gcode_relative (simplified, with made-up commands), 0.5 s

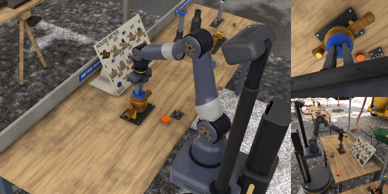R 480 -105 139, 1 0 -100, -30 -95 0, 16. Base. Camera -198 1167 1314, 34 -68 -64, -87 -49 6

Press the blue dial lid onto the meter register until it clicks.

G91 G1 X-1.2 Y0.2 Z-19.7 A0.0 B0.0 C0.0 S0.4
